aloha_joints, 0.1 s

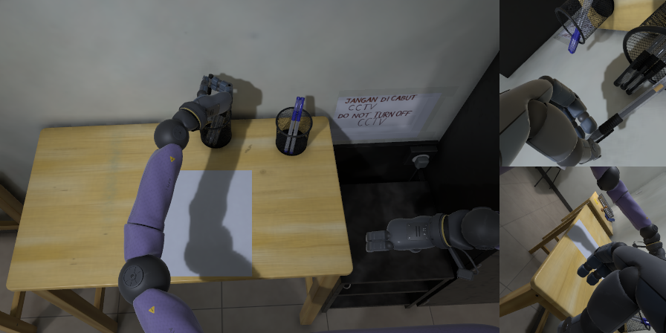R joints 103 44 -76 128 83 -54 -3, 475 -51 116, 24 13 -96, 7 99 15, 60, tips 17 2 105, 26 78 107, 7 78 107. L joints 101 40 -71 56 -53 28 35, 857 299 207, 100 2 -7, -1 99 16, 4, tips 15 -17 106, 26 -36 98, 7 -36 98. Torso joints 136. Camera 168 247 1012, 50 -2 -87, -5 -100 -1
[1.765, 0.692, -1.232, 0.980, -0.925, 0.485, 0.611, 0.05, 0.015, -0.017, 0.106, 0.026, -0.036, 0.098, 0.007, -0.036, 0.098, 1.806, 0.768, -1.326, 2.237, 1.447, -0.951, -0.045, 0.72, 0.017, 0.002, 0.105, 0.026, 0.078, 0.107, 0.007, 0.078, 0.107, 0.136]

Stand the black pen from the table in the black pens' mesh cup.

[1.686, 0.698, -1.184, 0.987, -0.899, 0.471, 0.533, 0.00, 0.015, -0.025, 0.105, 0.026, -0.035, 0.097, 0.007, -0.033, 0.097, 1.806, 0.768, -1.326, 2.237, 1.447, -0.951, -0.045, 0.72, 0.017, 0.003, 0.105, 0.026, 0.078, 0.107, 0.007, 0.078, 0.107, 0.136]
